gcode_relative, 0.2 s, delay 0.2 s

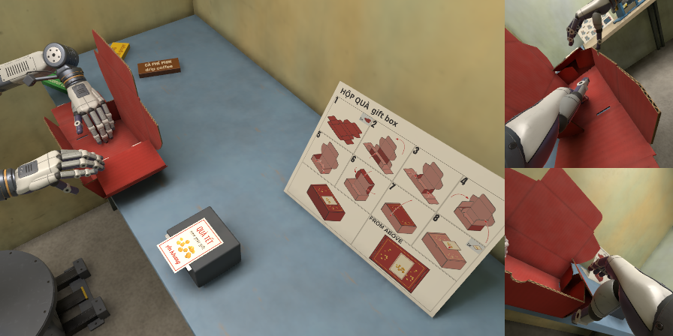R 501 -194 897, 68 -5 -73, 73 -5 69, 90, tips 15 -5 124, 21 99 125, 4 100 125, -12 100 122, -27 99 105. L 548 50 801, 1 -26 -96, -18 95 -26, 0, tips 56 -104 74, 21 -106 124, 4 -107 126, -12 -107 122, -28 -98 105. Camera 572 -894 1604, 30 58 -76, 89 -46 -1

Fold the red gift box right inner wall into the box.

T1 G91 G1 X12.5 Y1.0 Z1.7 A0.1 B1.0 C-2.0 S89.9
T2 G91 G1 X0.0 Y-0.1 Z0.0
T2 M100 (middle) -0.9 -0.4 -1.7
